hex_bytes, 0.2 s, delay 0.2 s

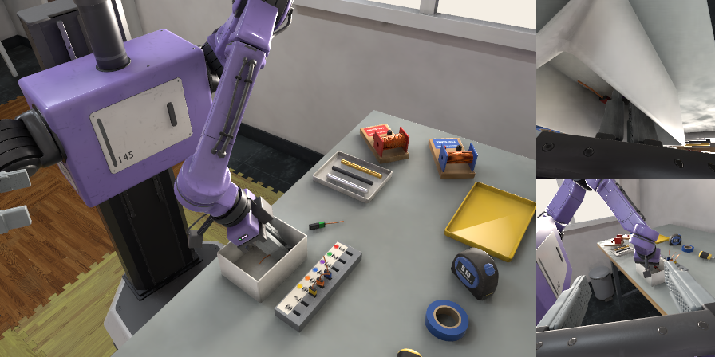R -395 415 477, 90 13 41, 42 -9 -90, 94. L -28 630 542, 53 85 5, -9 0 100, 11. Camera 1452, -5 65 76, 100 7 0

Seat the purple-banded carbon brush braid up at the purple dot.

8008008008008008000007317F46C280581A801ECE
